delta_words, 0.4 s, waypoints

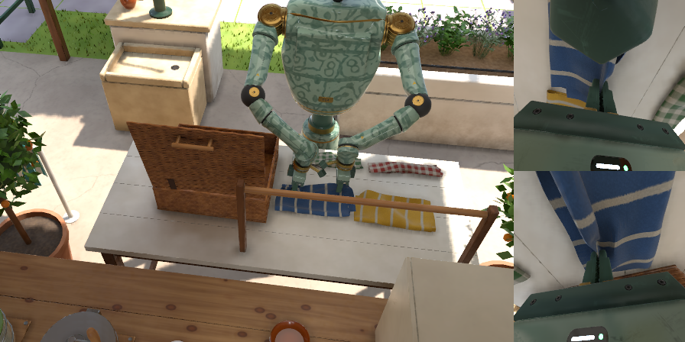R 146 1451 1254, -17 98 -5, -13 -7 -99, 3. L 322 1422 1231, -5 100 -8, 12 8 99, 3. Base. Camera 1474, 0 73 68, 100 0 0

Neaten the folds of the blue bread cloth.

R down 2 away 1 tipnear 1 tipright 1 open 43 L right 0 open 1 B500500500
